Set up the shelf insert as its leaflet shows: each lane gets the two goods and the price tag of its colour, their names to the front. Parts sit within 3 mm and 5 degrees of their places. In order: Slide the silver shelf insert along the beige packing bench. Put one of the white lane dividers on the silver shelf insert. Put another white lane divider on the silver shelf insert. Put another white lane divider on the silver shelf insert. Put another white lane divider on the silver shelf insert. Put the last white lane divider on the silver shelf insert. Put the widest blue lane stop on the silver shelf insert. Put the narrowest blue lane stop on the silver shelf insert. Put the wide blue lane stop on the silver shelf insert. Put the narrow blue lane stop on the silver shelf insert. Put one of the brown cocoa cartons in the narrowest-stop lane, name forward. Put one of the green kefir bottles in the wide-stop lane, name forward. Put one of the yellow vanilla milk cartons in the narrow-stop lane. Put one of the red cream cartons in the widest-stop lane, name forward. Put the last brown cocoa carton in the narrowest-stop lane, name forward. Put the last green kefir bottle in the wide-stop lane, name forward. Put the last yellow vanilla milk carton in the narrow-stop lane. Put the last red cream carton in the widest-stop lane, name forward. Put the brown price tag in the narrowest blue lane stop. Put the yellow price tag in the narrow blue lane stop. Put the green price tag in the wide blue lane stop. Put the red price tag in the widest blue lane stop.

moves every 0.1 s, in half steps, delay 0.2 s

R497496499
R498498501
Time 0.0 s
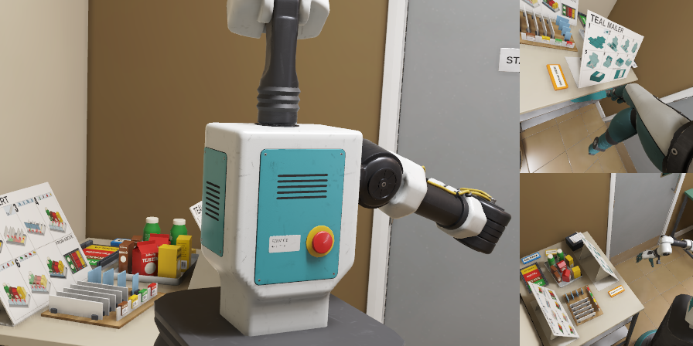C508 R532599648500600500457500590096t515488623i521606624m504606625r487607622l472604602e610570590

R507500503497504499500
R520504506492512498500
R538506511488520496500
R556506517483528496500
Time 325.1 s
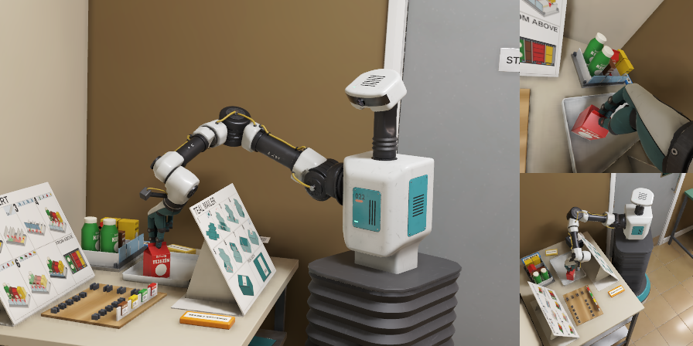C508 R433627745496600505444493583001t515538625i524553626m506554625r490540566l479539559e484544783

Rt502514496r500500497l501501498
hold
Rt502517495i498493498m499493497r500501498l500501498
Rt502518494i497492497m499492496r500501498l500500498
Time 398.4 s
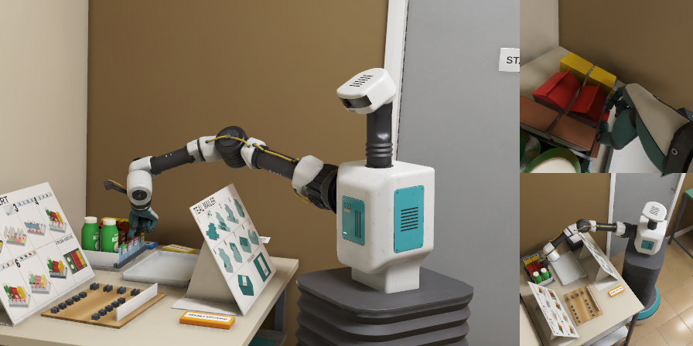C508 R409637795480598505520499598015t517526607i517566609m506545563r490542556l478541551e486557763

Rt500499499i500503499m500499505r500500503l500500503
Rm500498507r500499503l500499503
Rm500499507r500498507l501498505
R504484500m500500506l500499503
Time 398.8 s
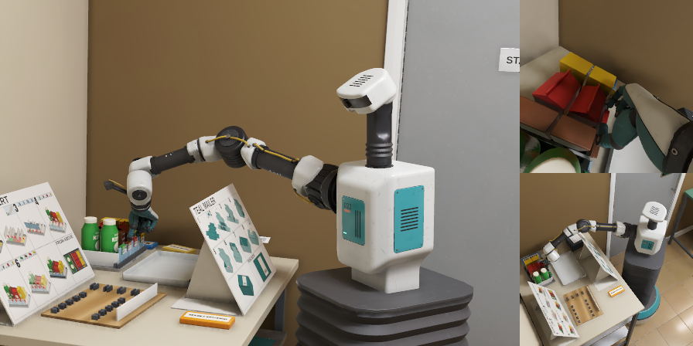C508 R409637795480598505520499598021t516522607i517571608m506544565r490542557l478541552e486557763

R505462497r500500504l500500503
R511440491r500500502l500500502
R523428483498500501500m500500501r500500502
R535430477498502501500l500500501
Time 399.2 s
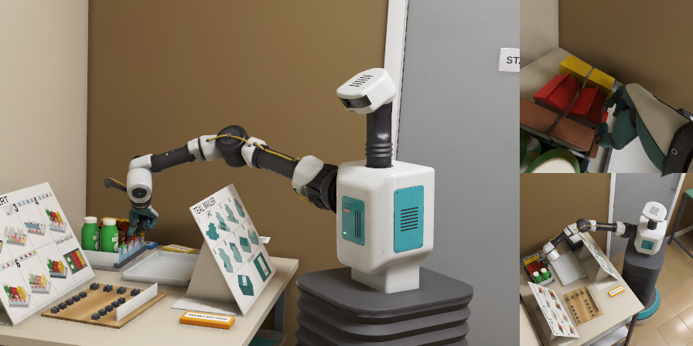C508 R409634795480598505520499598019t517523606i517571608m506543573r490540564l478540557e487556764

R546440468498504501500l501500501
R547450463498504501500
R543460463
R532472472499502498500l500499501
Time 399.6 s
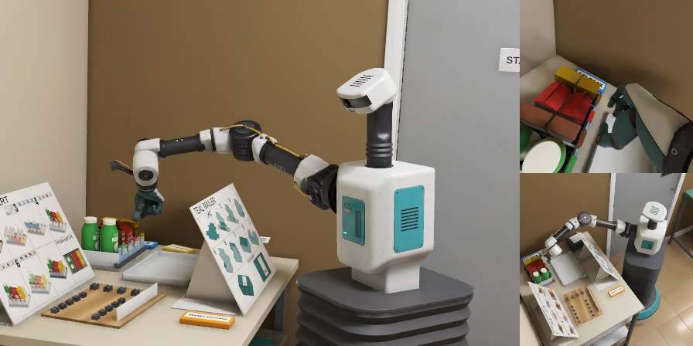C508 R414621791480598504521501598019t517523606i517571608m506543574r490540566l478540559e496553772

R516486488
hold
hold
hold
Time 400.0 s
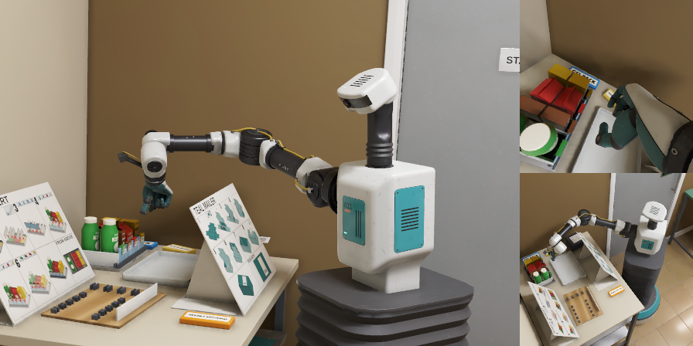C508 R420615785480598503522501597019t517523606i517571608m506543574r490540566l479539560e501558778

hold
hold
hold
hold
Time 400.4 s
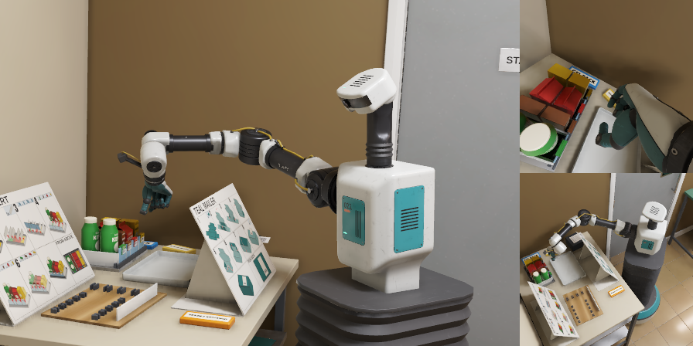C508 R420615785480598503522501597019t517523606i517571608m506543574r490540566l479539560e501557778

hold
hold
hold
hold
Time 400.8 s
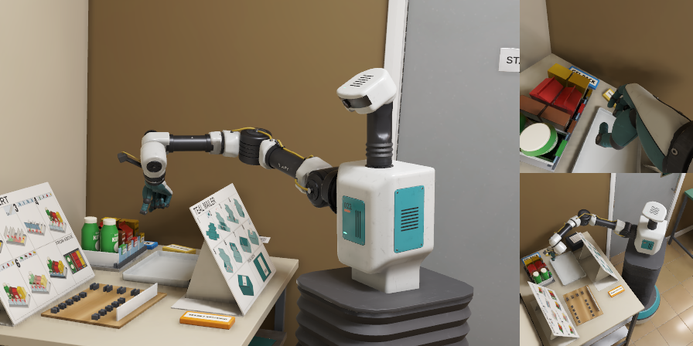C508 R420615785480598503522501597019t517523606i517571608m506543574r490540566l479539560e501557778

done
